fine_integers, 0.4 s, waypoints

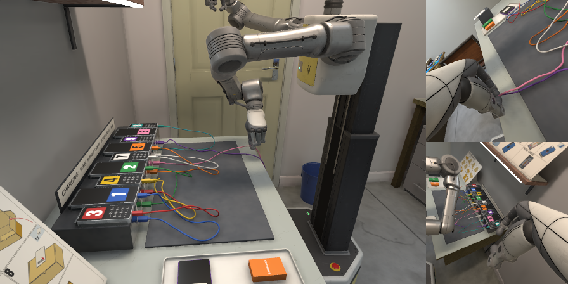R 478 -171 519, -13 12 -98, 72 69 0, 12, tips 16 31 122, 18 71 124, 7 47 80, -11 44 71. L 353 183 35, 0 4 -100, 9 -99 -4, 0, tips 19 -44 122, 20 -57 124, 7 -48 70, -11 -45 62. Base. Camera 516 1117 487, -1 -91 -41, -100 1 0
47808,-17053,51884,-11643,-27366,-976,1237,1642,3075,12216,1790,7137,12390,711,4727,7998,-1075,4369,7083,35263,18252,3538,-31024,-1466,38,0,1859,-4406,12212,1963,-5669,12367,709,-4762,6964,-1065,-4476,6152,0,0,0

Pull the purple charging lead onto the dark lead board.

47764,-17053,51899,-11647,-27372,-961,1188,1654,3005,12221,1790,7130,12384,710,4696,7961,-1078,4386,7065,36033,19982,9830,-31421,232,-28,0,2245,-7041,10844,2501,-3316,10736,708,-4861,6812,-1065,-4625,6032,-1,-1,0
